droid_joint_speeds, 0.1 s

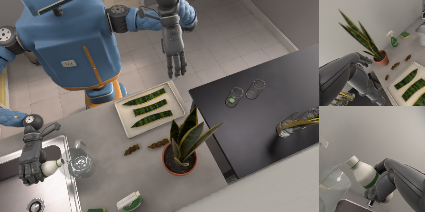R joints 76 46 -87 110 -16 -66 97, 655 -191 335, 79 1 -62, 62 -5 79, 38, tips 16 17 123, 26 69 125, 6 73 125, -15 76 121. L joints 97 67 -39 110 84 -112 36, 424 384 543, 0 0 -100, -100 0 0, 96, tips 17 13 122, 29 -106 123, 6 -107 125, -18 -107 121. Torso joints 394. Camera 893 224 1134, -45 11 -89, 27 96 -1

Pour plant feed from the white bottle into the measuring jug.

[0.00, 0.00, 0.00, 0.00, 0.00, 0.00, 0.00, 0.76, 0.000, 0.000, 0.000, 0.000, 0.000, 0.000, 0.000, 0.000, 0.000, 0.000, 0.000, 0.000, 0.00, 0.00, 0.00, 0.00, 0.00, 0.00, 0.00, 0.00, 0.000, 0.000, 0.000, 0.000, 0.000, 0.000, 0.000, 0.000, 0.000, 0.000, 0.000, 0.000, 0.000]
